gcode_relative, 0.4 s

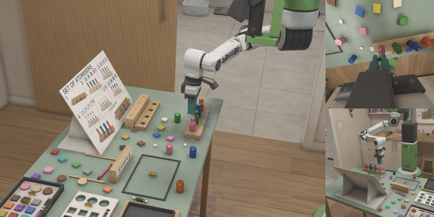R 673 6 926, 0 0 -100, 6 -100 0, 12. Base. Camera 308 1515 1804, 27 -83 -49, -95 -32 2

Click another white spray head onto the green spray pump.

G91 G1 X0.1 Y-54.8 Z2.8 A0.1 B-0.1 C0.1 S0.0
